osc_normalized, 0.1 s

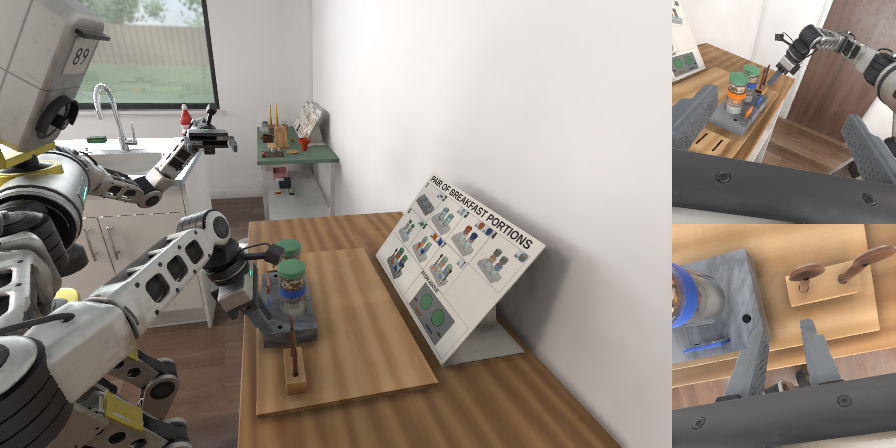R 362 -337 109, 36 -12 -92, -32 -95 0, 30. L 409 183 312, -8 -99 -7, -99 7 8, 110. Base. Camera 226 -802 544, 47 77 -44, 86 -51 2

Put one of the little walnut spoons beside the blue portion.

[-0.031, -0.108, 0.000, -0.001, 0.008, 0.001, 0.52, 0.000, 0.000, 0.000, 0.000, 0.000, 0.000, -1.00, 0.000, 0.000, 0.000]
